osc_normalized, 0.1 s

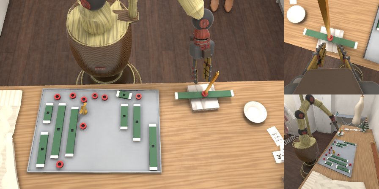R 413 498 113, 43 15 -89, 34 -94 1, 43. Base. Camera 955 174 1080, -43 5 -90, 3 100 4

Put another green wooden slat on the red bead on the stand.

[-0.008, -0.126, 0.019, 0.000, 0.000, 0.000, 0.35, 0.000, 0.000, 0.000]
